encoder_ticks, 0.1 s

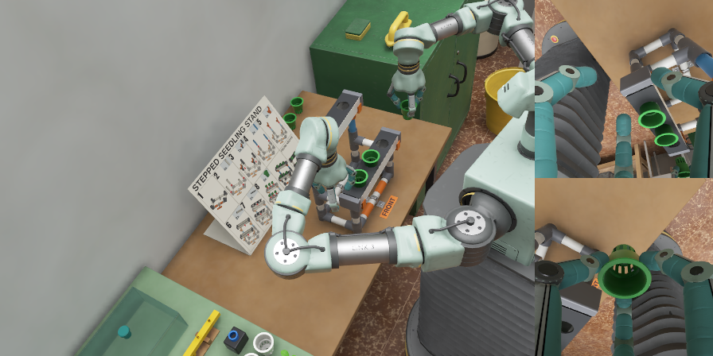R joints 98 43 -91 110 -120 113 14, 466 -203 210, 0 0 -100, -96 -27 0, 37, tips 0 -25 146, 22 13 146, -24 14 146. L joints 94 51 -70 121 -123 132 37, 399 225 277, -1 -7 -100, 98 20 -2, 62, tips 0 39 146, 34 -19 146, -34 -20 146. Torso joints 331. Base. Camera -194 786 1329, 56 -36 -75, -70 -68 -20
3160,2542,1014,3297,679,3330,2204,37,0,-25,146,22,13,146,-24,14,146,3113,2627,1251,3427,654,3548,2469,62,0,39,146,34,-19,146,-34,-20,146,331,0,0,2048

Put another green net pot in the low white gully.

3203,2456,1046,3281,707,3379,2271,22,0,-18,144,13,7,142,-15,8,143,3113,2643,1228,3393,640,3534,2423,61,0,38,146,33,-19,146,-33,-20,146,331,0,0,2048
